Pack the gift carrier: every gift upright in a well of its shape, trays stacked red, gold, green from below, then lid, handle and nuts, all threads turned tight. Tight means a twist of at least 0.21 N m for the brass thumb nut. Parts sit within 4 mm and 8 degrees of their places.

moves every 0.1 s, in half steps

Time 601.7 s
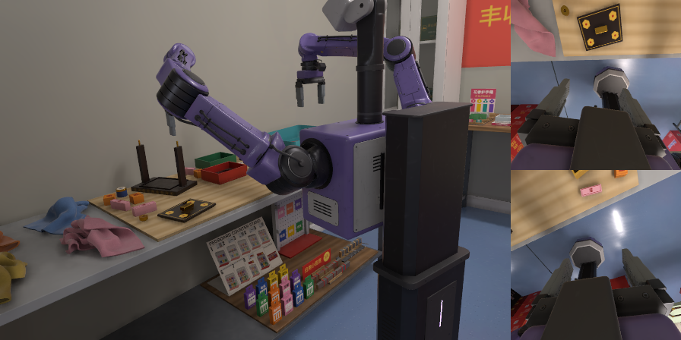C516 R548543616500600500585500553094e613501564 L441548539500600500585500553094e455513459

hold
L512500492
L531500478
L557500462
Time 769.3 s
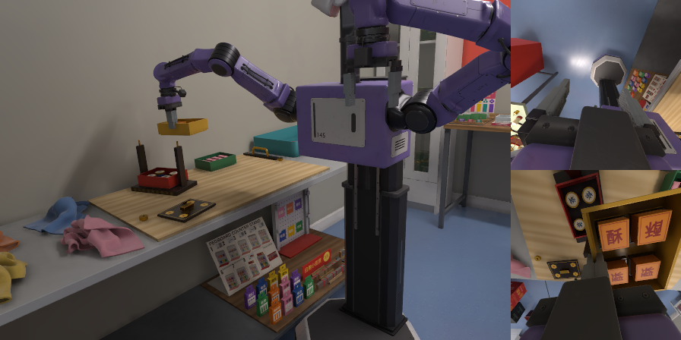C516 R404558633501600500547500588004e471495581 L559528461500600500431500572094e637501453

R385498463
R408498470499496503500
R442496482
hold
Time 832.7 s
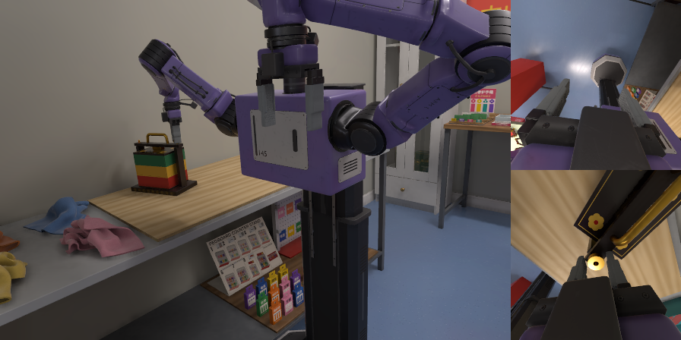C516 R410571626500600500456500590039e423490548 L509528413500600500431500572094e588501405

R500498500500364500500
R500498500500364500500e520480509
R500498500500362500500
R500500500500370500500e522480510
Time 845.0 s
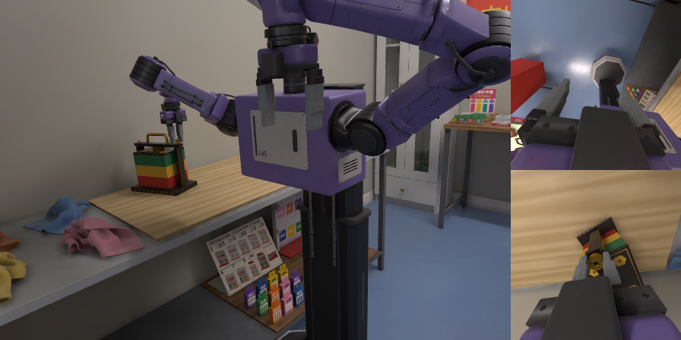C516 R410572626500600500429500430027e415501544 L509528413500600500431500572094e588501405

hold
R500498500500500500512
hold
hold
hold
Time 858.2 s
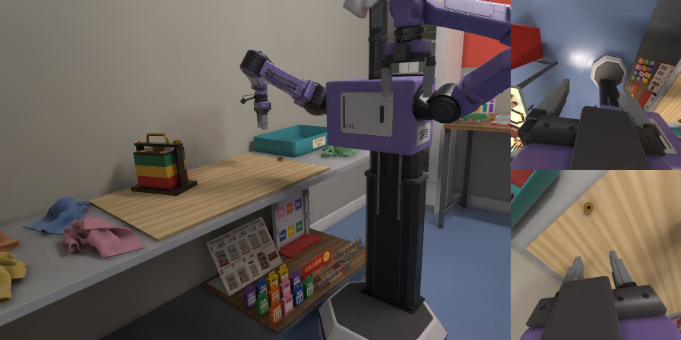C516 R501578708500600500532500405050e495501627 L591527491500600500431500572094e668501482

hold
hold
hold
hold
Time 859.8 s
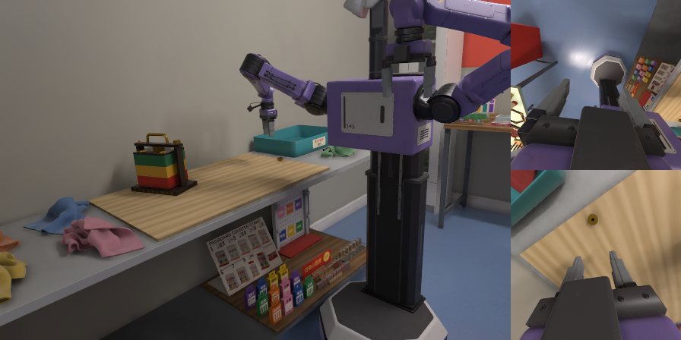C516 R509590712500600499542500409050e495503634 L591528491500600500431500572094e669501484

R571604527500474500500e490542572
R561590523502478499500
R550572516502482499500
R531544509503488501500
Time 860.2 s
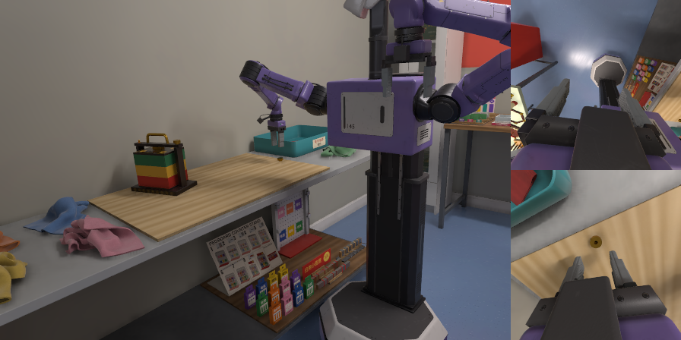C516 R519605715500600500553500415050e494510645 L591528491500600500431500572094e669501484

hold
R506506501
R502500499500500500500
R500500500
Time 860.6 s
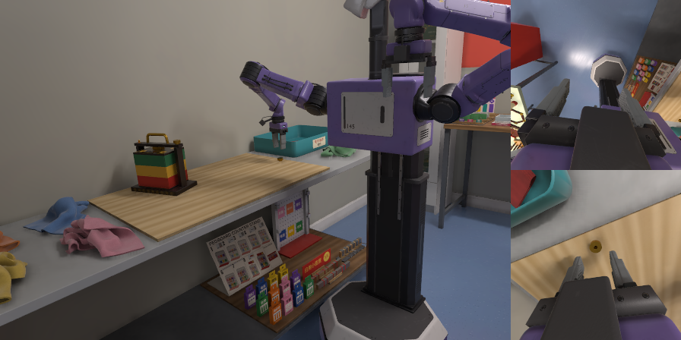C516 R520607716500600500554500416050e494511647 L591528491500600500431500572094e669501484

hold
R501508502
R501522502
R501538502
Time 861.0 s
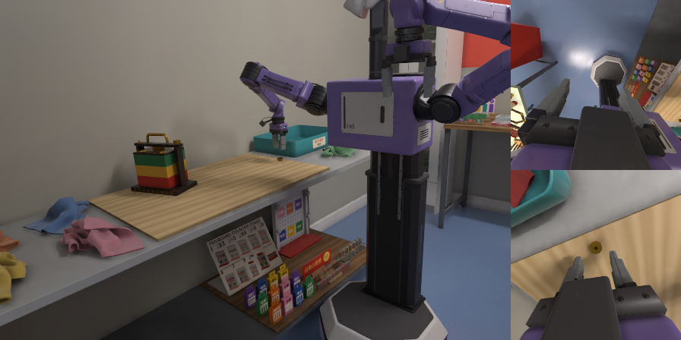C516 R520609716500600500554500416050e494511648 L591528491500600500431500572094e669501484

R500552500
R500558500
R500558500
R500552500500500500500
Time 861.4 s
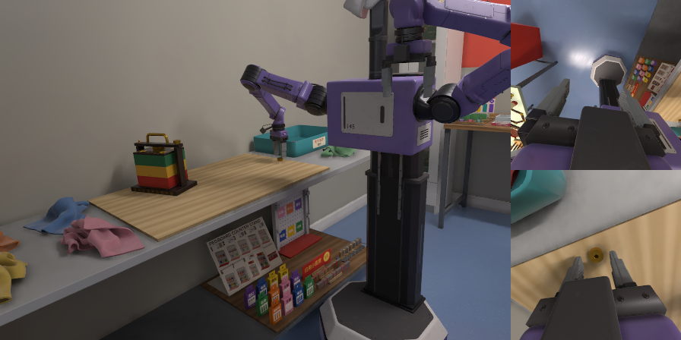C516 R520618716500600500554500416050e494514652 L591528491500600500431500572094e669501484

R500544500
R500532500
hold
hold
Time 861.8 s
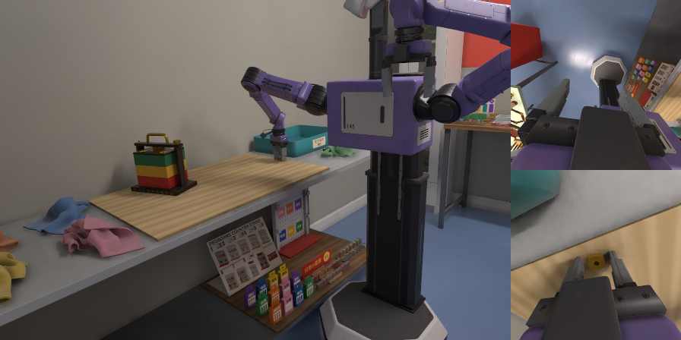C516 R520623716500600500554500416050e494516655 L591528491500600500431500572094e669501484

hold
hold
R502500499500500500460
R500500500500500500460
R500500500500500500462
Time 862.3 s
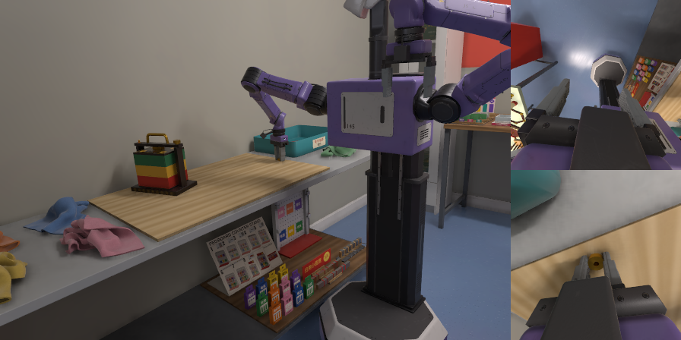C516 R520623716500600500554500416028e494516655 L591528491500600500431500572094e669501484

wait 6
R500474500500494500500
R496444500500486500500e494484471
R483412503500464500500
R469396503500442500500
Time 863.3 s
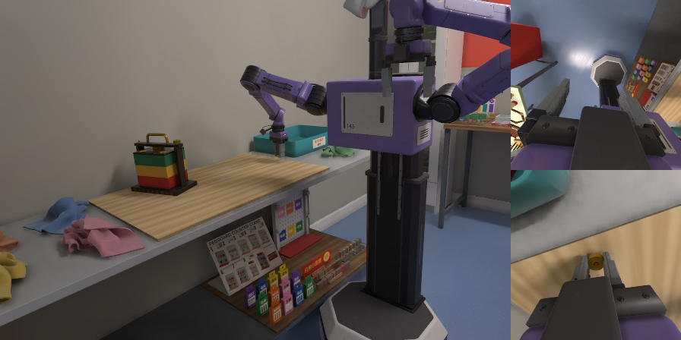C516 R520616716500600500560500420028e493514651 L591527492500600500431500572094e669501484

R458388505500426500500
R452388506500418500500
R449388508499418498500e505468455
R448388506499416498500e505470459
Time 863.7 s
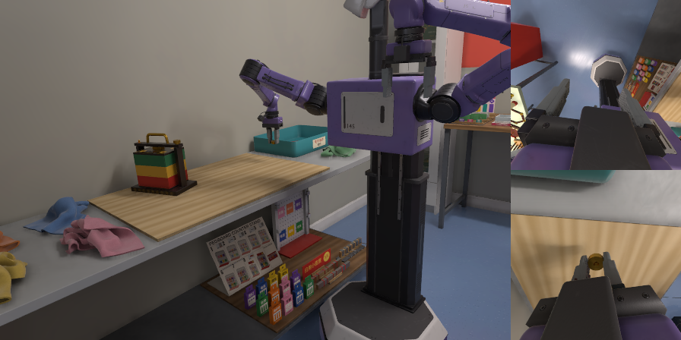C516 R512598717500600500589500453028e494508643 L591528491500600500431500572094e669501484

R446388507499418498500e509470464
R445388506498416501500e514466473
R446390507498418501500e518466480
R448392506498420501500e518466484
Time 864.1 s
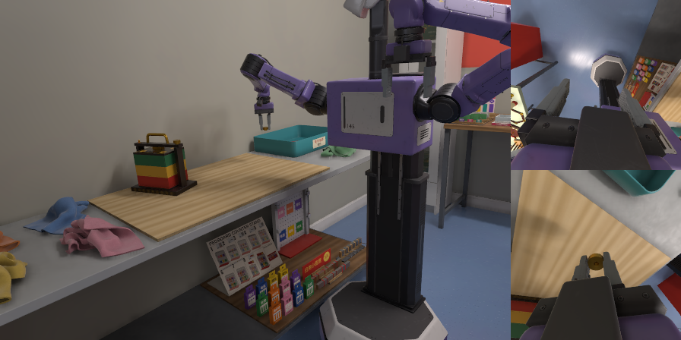C516 R503579718500600500600500500028e496503637 L591528491500600500431500572094e669501484

R455404507500430500500
R463422504500442500500
R476450503500462500500
hold
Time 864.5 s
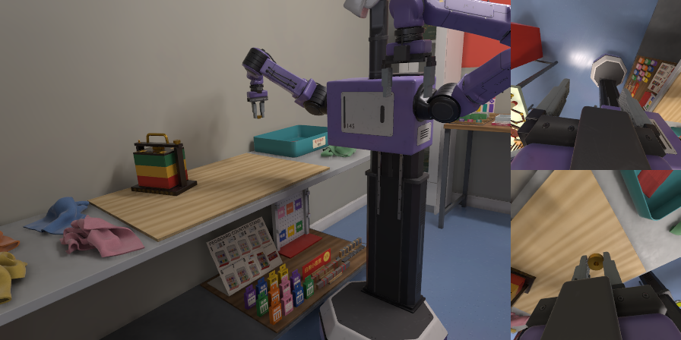C516 R496565719500600500594500535028e498498636 L591528491500600500431500572094e669501484

hold
hold
hold
B502500500
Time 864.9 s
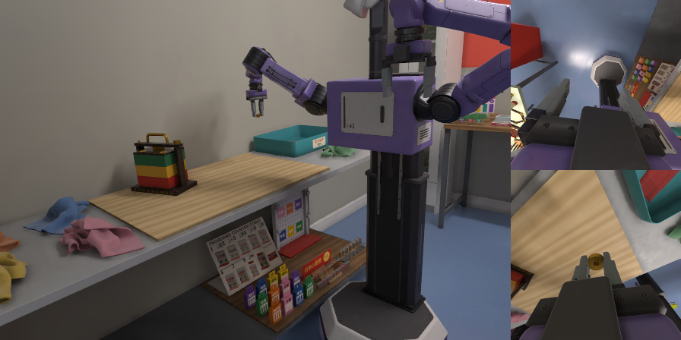C516 R496564719500600500593500537028e499497636 L591528491500600500431500572094e669501484

B508500500
B518500500
B528500501
B537500501
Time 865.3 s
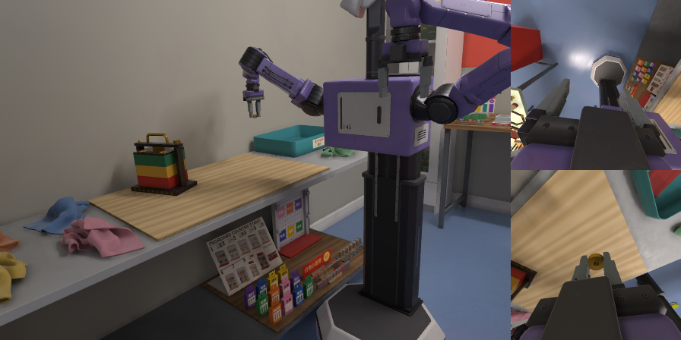C516 R490564714500600499593500537028e494497631 L586527486500600500431500572094e665501479

B545500501
B553500500
B559500501
B565500501
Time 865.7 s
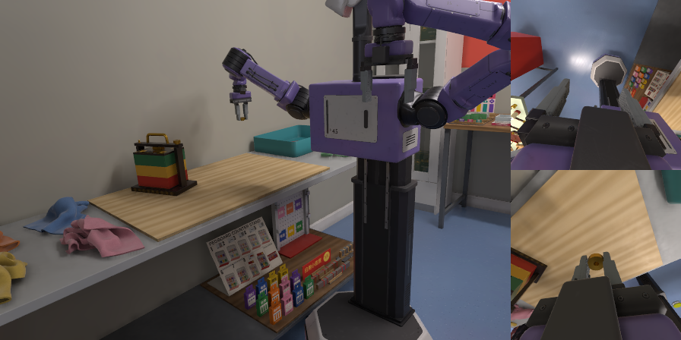C516 R474564698500600500593500537028e479497617 L570527471500600500431500572094e650501465

B569500501
B572500501
B574500502
B574500502
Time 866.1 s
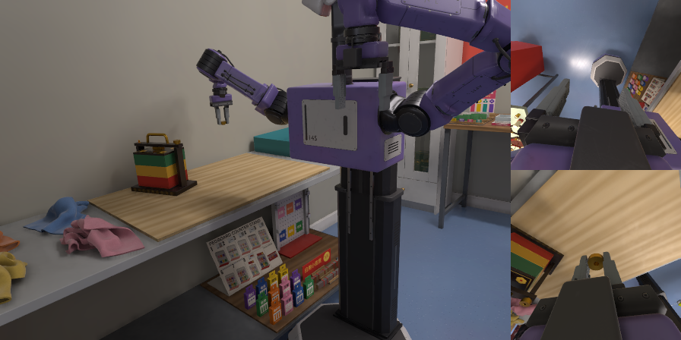C516 R452564676500600500593500538028e458498596 L548528450500600500430500572094e630501445

B573500501
B570500501
B566500501
B561500501
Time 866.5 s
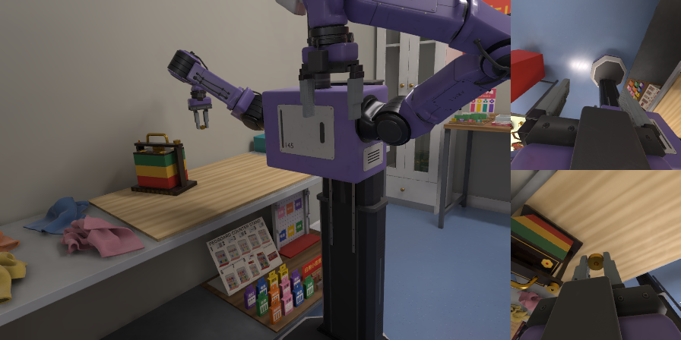C516 R431564656500600500593500538028e437498576 L528528430500600500430500572094e609501425

B556500501
B549500501
B540500501
B531500501
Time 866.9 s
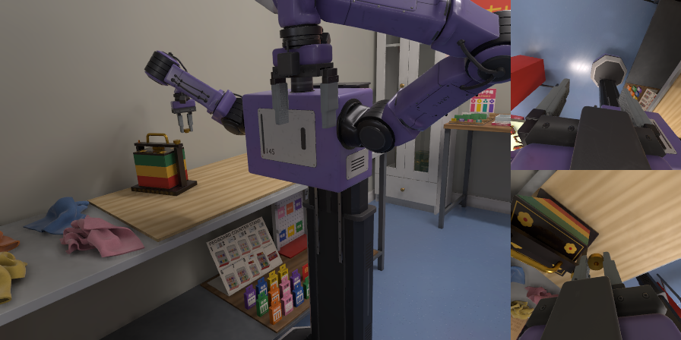C516 R417564642500600500592500538028e423498561 L515528416500600500430500571094e595501411

B521500500
B512500500
hold
hold
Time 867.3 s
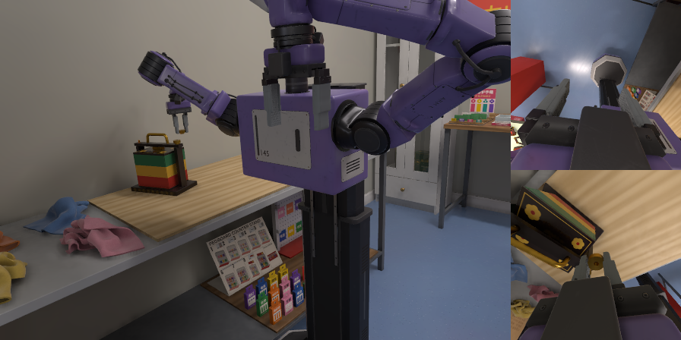C516 R414564640500600500592500538028e418498557 L512528413500600500430500571094e591501406

hold
hold
hold
hold
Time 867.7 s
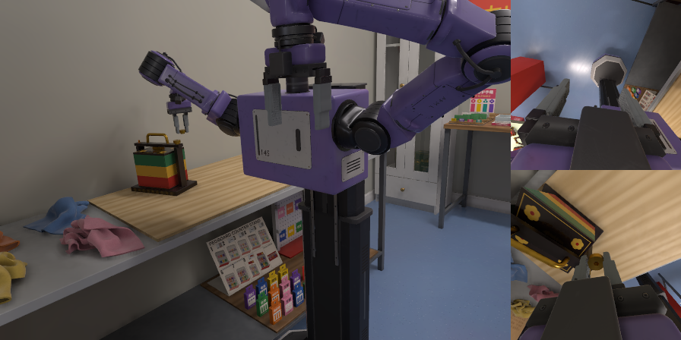C516 R414564640500600500592500538028e418497557 L512528413500600500430500571094e591501407

hold
hold
R488486503500474500500
R473472502500446500500
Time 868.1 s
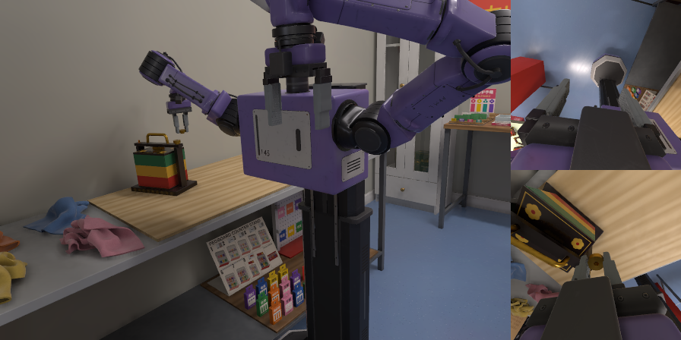C516 R414564640500600500590500544028e418497557 L512528414500600500430500571094e591501407

R461460505500424500500e510488505
R456458505500418500500e510488505
R454462504500418500500e508492509
R452466505500416500500e509490511
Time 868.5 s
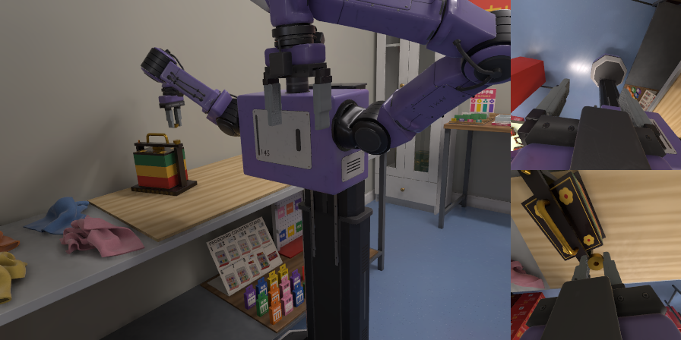C516 R407557641501600500561500579028e420495558 L512528413500600500430500571094e591501407

R449472505500416500500e509492515
R446474507501416502500e509494518
R443478506501416502500e505498520
R443480506500418500500e504500523
